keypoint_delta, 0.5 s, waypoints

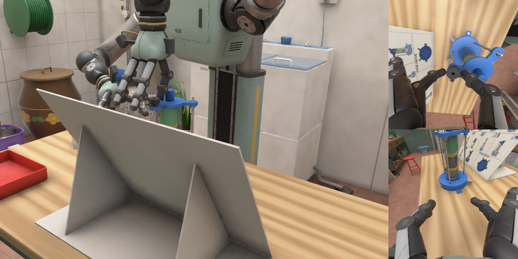R -179 344 1019, 57 35 -74, -79 0 -61, 70, tips 0 -45 145, 23 101 130, 0 43 147, -23 102 129. L -87 228 810, 0 100 0, 54 0 84, 28, tips 0 24 144, 23 -96 135, 0 -22 146, -23 -94 137. Camera 438, 1 35 94, 100 -2 0

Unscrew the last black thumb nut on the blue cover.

R500500500t500500500i500502499m500500500r500500500 L500500500527500461473500538t500502500i500494495m500498500r500492494
